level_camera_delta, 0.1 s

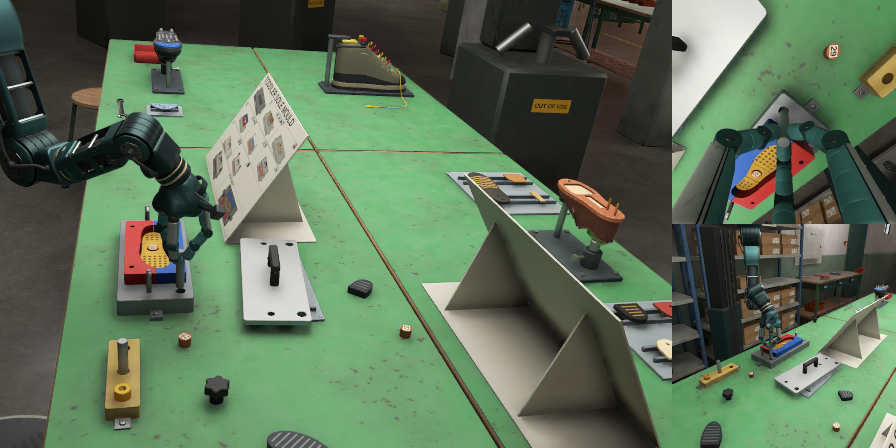R -218 634 1097, 0 100 0, -91 0 -41, 9, tips 0 -14 151, 11 6 151, -10 6 152. Base. Camera 746, 5 44 90, 99 -11 0

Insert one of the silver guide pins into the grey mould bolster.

R501508499501500500510t500523485i470483475m530483476 B500500500
